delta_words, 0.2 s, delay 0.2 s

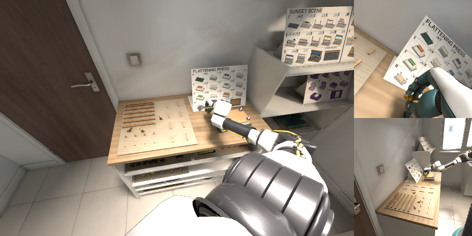R 200 603 642, -1 96 27, -3 -27 96, 7, tips 14 35 125, 24 56 126, 6 57 125, -10 43 56, -22 42 51. Base. Head -40 46. Camera 707, 0 72 69, 100 0 0

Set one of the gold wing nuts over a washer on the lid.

R right 21 up 2 away 4 cw 1 close 7t503518494i497491496m500493496r500500500l501499501 B500500500
